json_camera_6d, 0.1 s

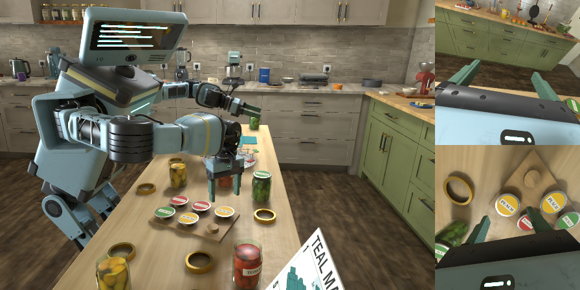R 23 156 976, -1 95 32, -86 15 -48, 80. L 179 -143 1366, 95 31 -5, -15 32 -94, 110. Base. Camera 553, 1 -95 -32
{"right": {"position": [0.023, 0.156, 0.976], "rotation": [0.503, 0.283, -0.817, -0.864, 0.151, -0.480], "gripper": 0.080}, "left": {"position": [0.179, -0.143, 1.366], "rotation": [0.276, -0.895, -0.349, -0.150, 0.318, -0.936], "gripper": 0.110}, "base": [0.000, 0.000, 0.000]}

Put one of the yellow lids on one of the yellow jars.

{"right": {"position": [0.023, 0.159, 0.977], "rotation": [0.504, 0.283, -0.816, -0.864, 0.151, -0.481], "gripper": 0.080}, "left": {"position": [0.179, -0.142, 1.366], "rotation": [0.277, -0.895, -0.349, -0.150, 0.318, -0.936], "gripper": 0.110}, "base": [0.000, 0.000, 0.000]}
